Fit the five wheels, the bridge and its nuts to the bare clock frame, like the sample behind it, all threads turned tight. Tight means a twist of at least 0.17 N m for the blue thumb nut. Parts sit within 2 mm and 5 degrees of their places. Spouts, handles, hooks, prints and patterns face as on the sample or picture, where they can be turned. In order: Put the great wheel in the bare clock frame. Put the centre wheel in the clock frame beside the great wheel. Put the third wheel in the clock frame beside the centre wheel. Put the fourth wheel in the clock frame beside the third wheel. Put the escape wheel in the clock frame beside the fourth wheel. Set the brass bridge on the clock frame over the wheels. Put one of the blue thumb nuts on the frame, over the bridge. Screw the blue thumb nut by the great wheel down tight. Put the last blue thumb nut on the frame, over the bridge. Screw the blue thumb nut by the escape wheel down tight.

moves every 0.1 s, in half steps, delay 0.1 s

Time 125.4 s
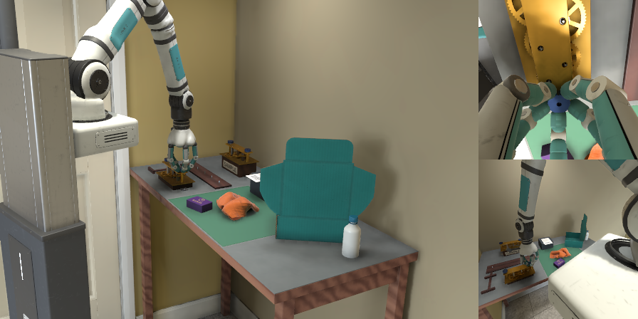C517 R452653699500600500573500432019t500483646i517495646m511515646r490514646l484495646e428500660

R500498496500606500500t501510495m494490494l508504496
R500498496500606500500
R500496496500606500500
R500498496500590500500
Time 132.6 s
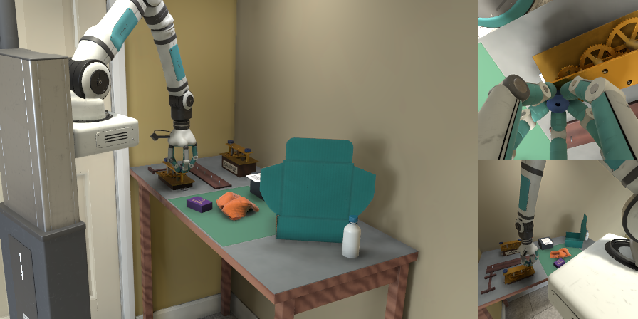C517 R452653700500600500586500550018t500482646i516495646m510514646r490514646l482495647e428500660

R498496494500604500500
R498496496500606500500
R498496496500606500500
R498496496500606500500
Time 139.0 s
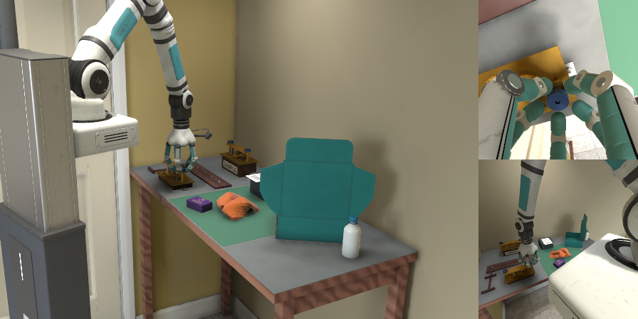C517 R452653699501600500430500429032t500476647i523493646m514519646r486519646l477493647e427499660

R500500498t500501500l501500500
Rt500504500i496501500m498497500r502497500l504501500
R500500498t500505500r503496500l505502500
R500500498500506500500t500505500i495501500m497496500l505502500
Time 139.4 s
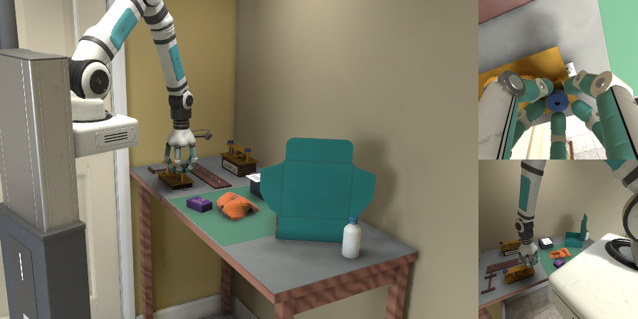C517 R452653699501600500430500429027t500479647i521493647m513518646r487517647l480493647e428500660

R500498498500526500500t500505500i495502500m497496500r503496500l505502500
R498498496500548500500t500499500i495502500m497496500r503496500l505502500
R498498496500574500500i500501500m497496500r503496500l501500500
R500500496500594500500t500503499i498501499m499499500r501498499l503500499
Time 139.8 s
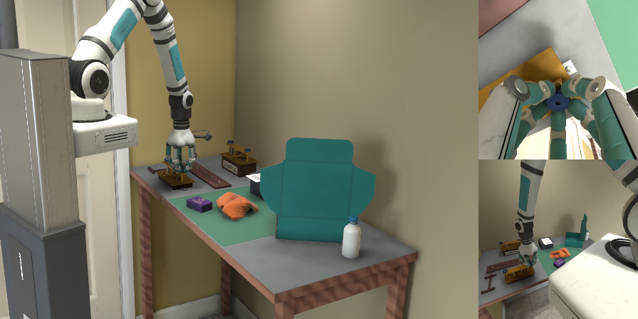C517 R451653699500600499410500457021t500480647i518494648m511514647r490514647l482496648e427500660

R500500496502602500500t500508497i493502496m497497497r503496497l508500496
R500500496502604500500t500511495i489503494m495493494r505492494l513502493
R500500496500606500500t500511495i487503493m493491493r507489493l516502492
R500498496500606500500
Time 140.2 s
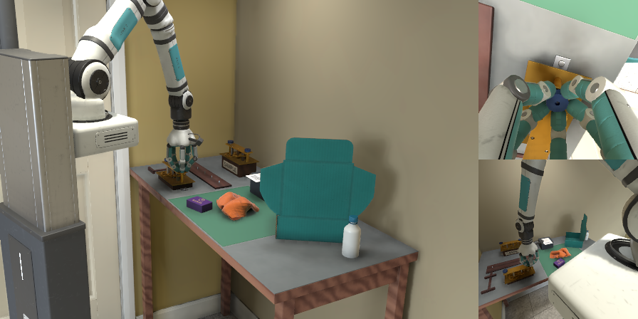C517 R452653699500600500406500533018t500482647i517495646m510513646r490514646l483497647e428500660

R500498496500606500500i488502494
R500498496500606500500l515500492
R500498494500604502500
R500498494500604502500
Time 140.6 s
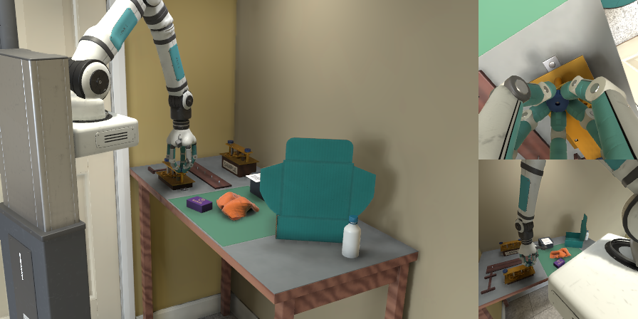C517 R452653700500600500457500590018t500483647i517495646m510513646r490514646l483497647e428500660

R498498494500606500500
R498498494500606500500
R498498494500604500500
R498498494500604500500
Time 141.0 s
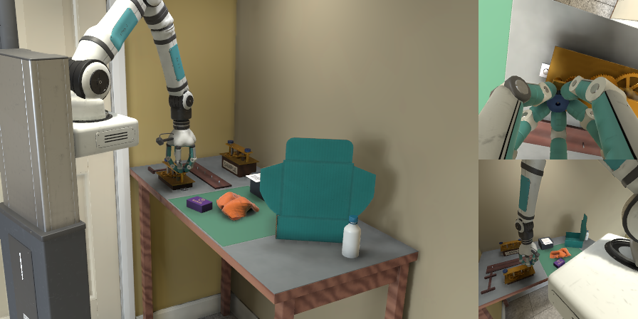C517 R452653699501600500534500594018t500483647i517496646m510514646r490514647l483497647e428500660

R498498494500606500500
R498498494500606502500i488500494m492492494l515499492
R498498496500604502500
R498498496500604500500
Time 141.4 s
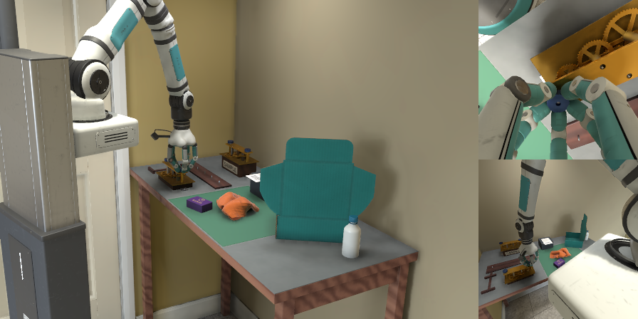C517 R452653699500600500591500542018t500483647i517496646m510514646r491514647l483497647e428500660

R498498496500606500500
R498498496500606500500
R498498496500606500500
R498498496500606500500
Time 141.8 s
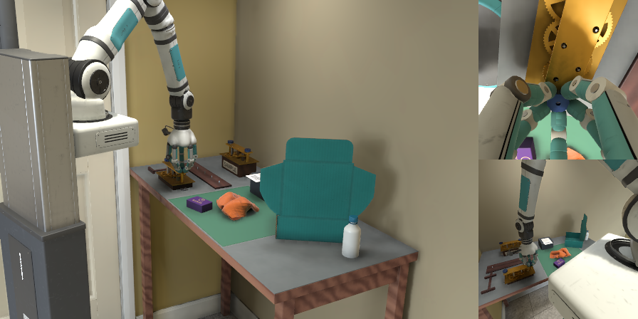C517 R452653699500600500594500465018t500483647i517495646m510514646r491514647l483497647e428500660

R498498496500606500500
R498498496500604498500
R498498496500604498500
R498498496500606500500
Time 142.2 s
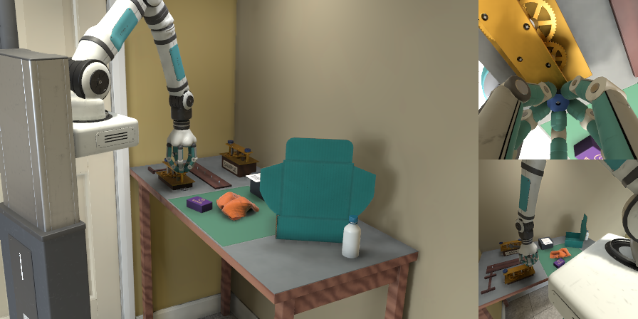C517 R452653699500600500541500409018t500483647i517495646m510514646r491514646l483496647e428500660

R498498496500606500500
R498498498500590500500i487499494m492493495l515499493
R498498498500568500500
R500498496500542500500
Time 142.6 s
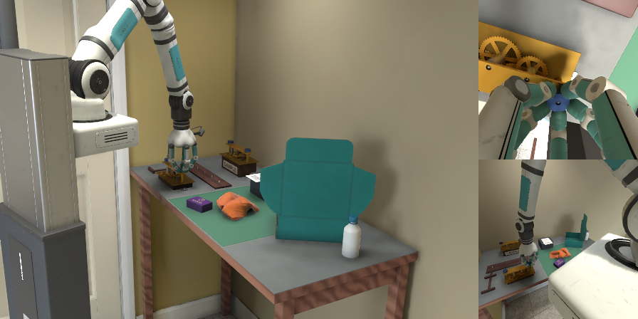C517 R452653699500600500476500403018t500482647i517495647m510514646r491514646l483496647e428500660

hold
R500498498500504500500
hold
Ri488501495m493494496r505491495l513500494
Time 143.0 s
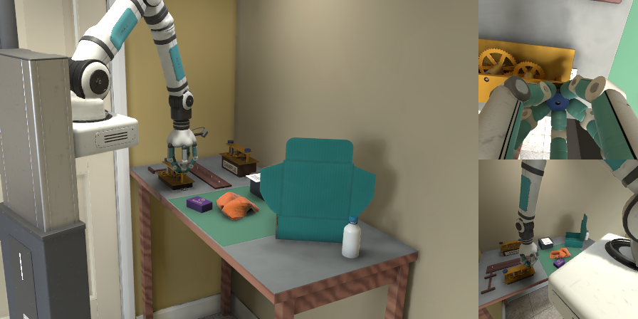C517 R452653699500600500468500405018t500482647i517494647m510514646r491513646l483496647e428500660

Rt500504498i495500498m497497498r502496498l506499497
R500496498498498500500t500499500i500499500m500500499r500501500l500499500
Ri501500500m500501500l499500500
R498496498500498500500i501500500m500501500r500501500
R498496498500482500500t500499500m500501500l499500500
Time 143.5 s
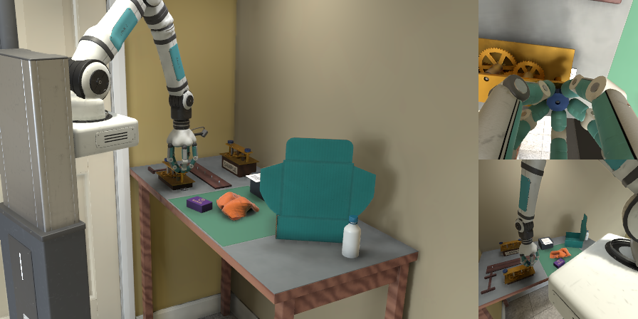C517 R452653699500600499469500405021t500480647i519494647m511515646r490515647l482496647e427500660

R500498496500460500500t500498499i501499499m501502499r499501499l498499499
R500498496500434500500t500494500i505497499m503505500r496504500l494498500
R500498498500410500500t500496500i505497499r496504500l495497500
R500498498500398500500t500498500m502503501
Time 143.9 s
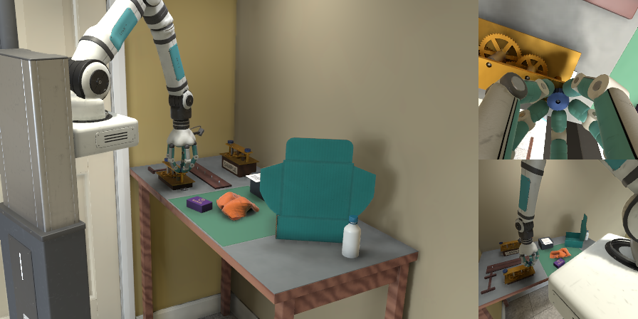C517 R452653699500600499507499400028t500477647i522493646m513518646r488517646l479495647e427499660

R500498498500396502500i501500500l499498500
R500498496500394502500i499501500
R500498498500394500500
R500498498502396500500
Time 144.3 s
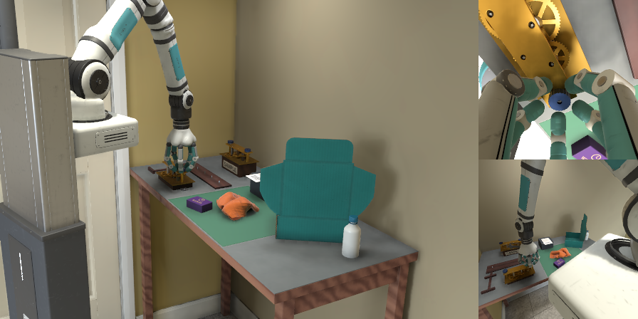C517 R452653699500600499576499435032t500476647i524492646m514520647r486519647l477493647e427499660

R500498498500396500500
R500498496500396500500
R500498498500394502500
R500498498500394502500
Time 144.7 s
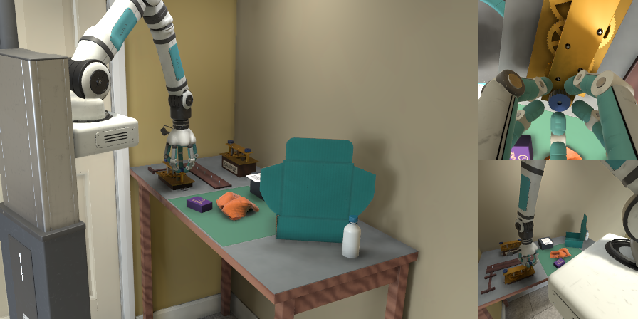C517 R451653699500600500600500507032t500476647i523493646m514520647r486519647l477492647e427499660

R500498498500396500500
R500498496500396500500
R500498496500394500500
R500498498500394500500
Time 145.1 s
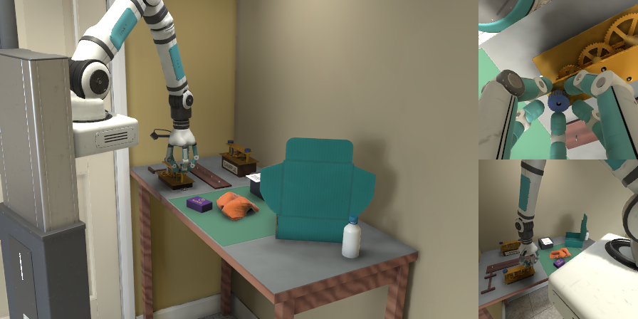C517 R452653699500600500565500576032t500476647i523493646m514520647r486519647l477492647e427499660

R500498498500396500500
R500498498500396500500
R500498496500394500500
R500498496500394500500
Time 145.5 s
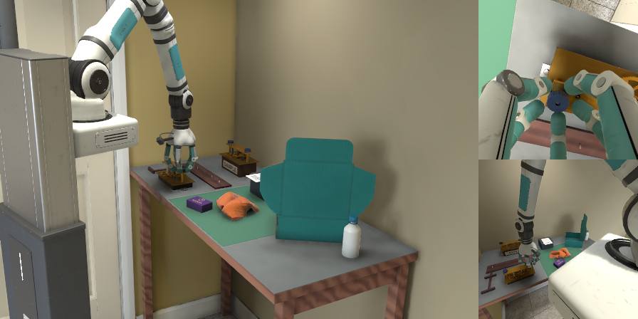C517 R452653699500600500491500600032t500476647i523493646m514520647r486519647l477492647e427499660

R500498498500396500500
R500498498500396500500
R500500498500394500500
R500500498500394500500
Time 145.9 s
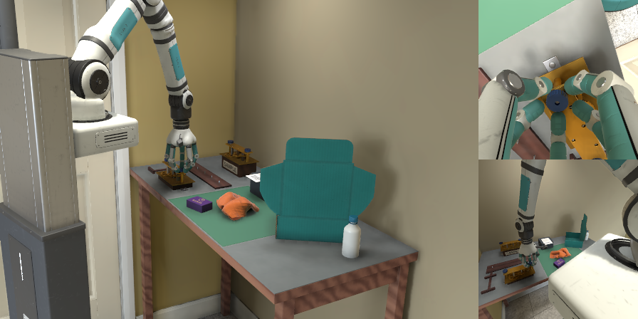C517 R452653699500600500423500564032t500476647i523493646m514520647r486519647l477492647e427499660

R500498498500396500500
R500498496500396500500
R500498496500396500500
R500498498500394500500
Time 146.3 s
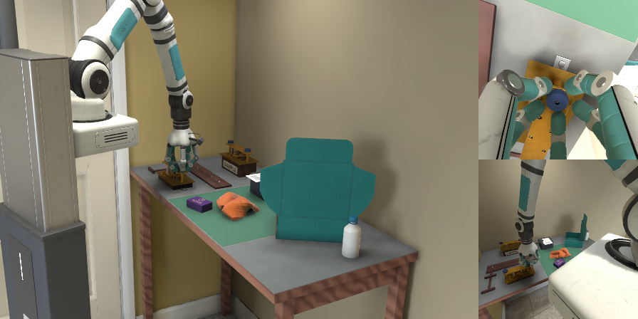C517 R452653699500600500400500490032t500476647i523493646m514520647r486519647l477492647e427499660

R500498498500404500500
R500498498500424500500
R500498496500450500500
R500498496500476500500
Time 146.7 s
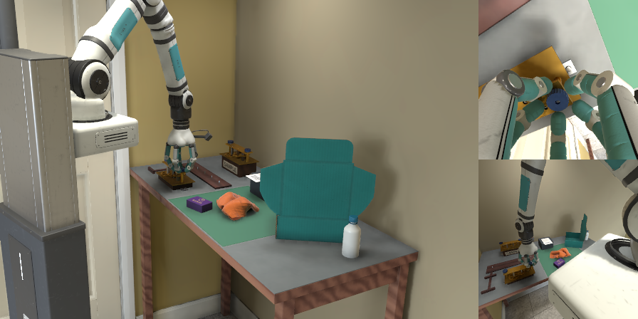C517 R452653699500600500426500433032t500476647i523493646m514520647r486519647l477492647e427499660

hold
R500498498
hold
Rt500504500i498500501m498497500r502497500l504501500
R500500498500502500500t500506500i496501501m497496500r503496500l505502500
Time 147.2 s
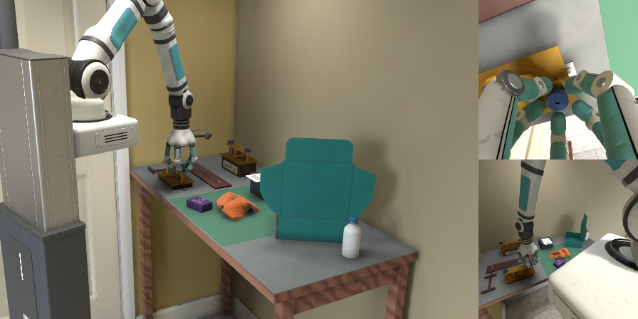C517 R452653699501600500430500428031t500477647i523493646m514519647r486519647l477493647e427499660

Rt500506500i495501500m497496500r503496500l505502500
R500500496500502500500t500506500i494502500m497495500r503495500l506502500
R500500496500512500500t500500499i494502500m497495500r503495500l506502500
R498500496500534500500i495502500m497495500r501499500l504501500
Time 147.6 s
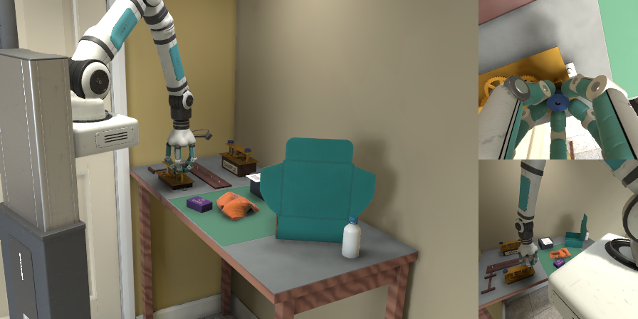C517 R452653699501600500427500431021t500481648i518494648m511515647r489515648l483495648e427500660

R498500496500560500500t500506497i496502497m497497497r503496497l505501497
R500502496500584500500t500512496i489505493m493492494r506490494l511503494
R500502496500600500500t500516493i483507488m490487489r510485489l518505488
R498500496500604500500t500515492i482507488m489486489r511483488l520505488
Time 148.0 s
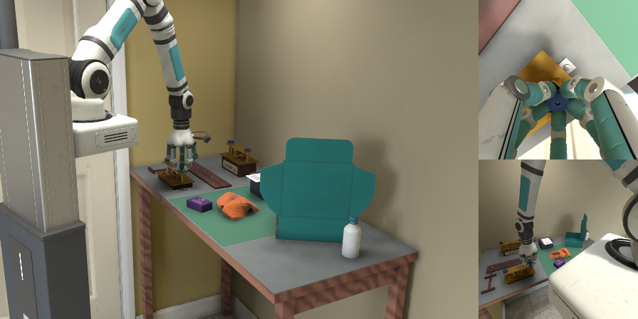C517 R452653699500600500402500482018t500483647i516494647m510513646r490515647l483496647e428500660

R498500496500606500500i483507489l520504488
R498498496500606500500
R498498496500606500500t500514493r510483489
R498498496500606500500
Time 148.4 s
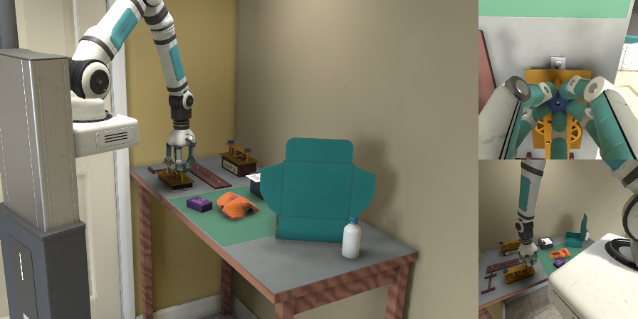C517 R452653699500600500419501558018t500483647i516493646m510513646r491515647l483496647e428500660

R498498496500604500500
R498498496500604500500i484509490r509482489l520502489
R498498496500606500500i485511490m488488490r508482489l520500489
R498498496500606500500i485512490m486489490r507481489l521497489
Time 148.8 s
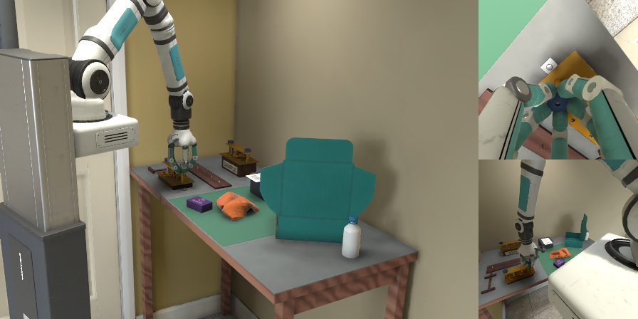C517 R452653699501600500483501599018t500483647i515492646m512511646r492515647l483499647e427500660

R498498496500606500500i485513490m485490490l522495489
R498498496502608500500
R498498496502608500500i485513490m483491490r506481489l522493489
R498498496500606502500i485510490m481492490l522491489
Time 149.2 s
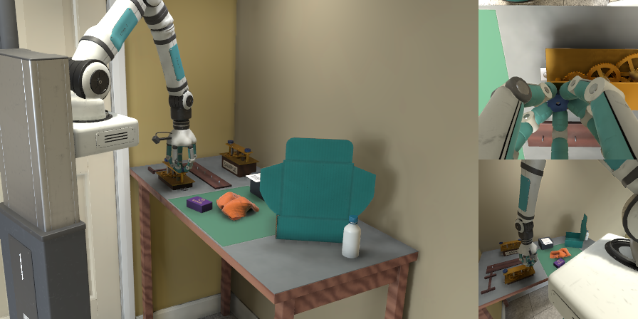C517 R452653699501600500558500581018t500483647i516495646m514510646r492515646l483500646e428500660

R498498496500608502500m480493490l523489489
R500498496502608500500m478494489r504478488l520498488
R502498496500608498500t500511494i489512492r502475488l515509490
R504498492500608500500t500511493i494511494m479496490r500473487l510516491
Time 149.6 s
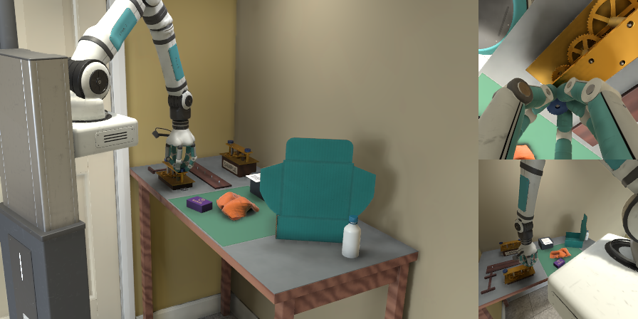C517 R451653701501600500599499516016t500486646i511497644m510510645r496519646l492486644e427500660

R502498488500608502500m484495492r498473488l511516491
R502498486500608500500i495506496
R500498484500608500500i488503493m489490492r502478490l513514491
R498500486500608500500i487503492m487492492r503479490l514513490
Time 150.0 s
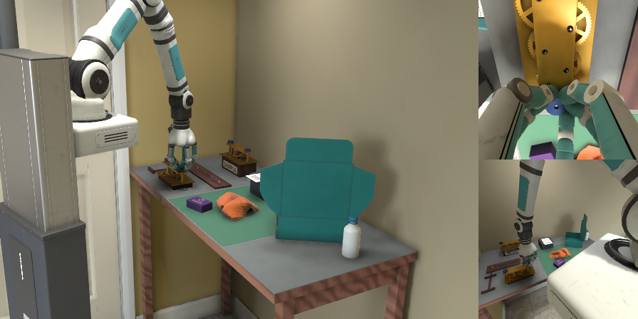C517 R452653701501600501580500441016t500486645i512496644m513507644r499519646l488488645e427499660

R498502486498608502500m485494492r502479490l515512490
R496500486498604502500i490507493m485495493r497481492
R494502486498596502500i492509494m485497494r493483495l515509490
R494504486498584502500i493509495m484499494r488486499l517506489
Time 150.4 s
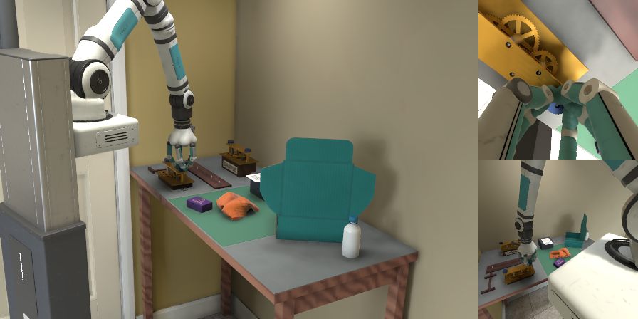C517 R452653701501600501517501402012t500488644i508493642m513503643r508515641l486491646e428499660

R494504484498568502500i493510495m483500494r485486500l520502488
R490502484498552502500t500508496i493506495m489498495r492486496l513511491
R488504488498538502500t500503498i499504499m493503499r490491500l503510497
R488506490496526502500t500500501i503503501m494505501r488493502l501509499
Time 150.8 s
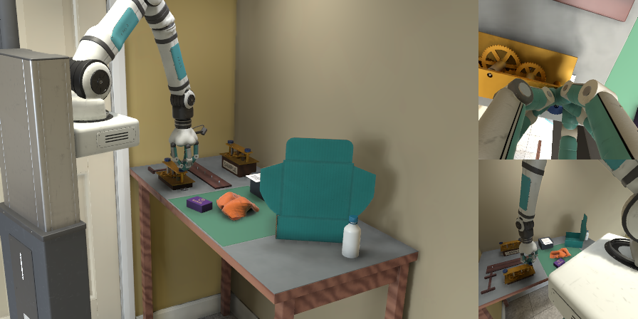C517 R453653700501600501477501403010t500489644i507493642m512503642r507514641l490489644e428499659

R488506490496516502500
R490506490498510502500t500501500r489492501
hold
R490508492
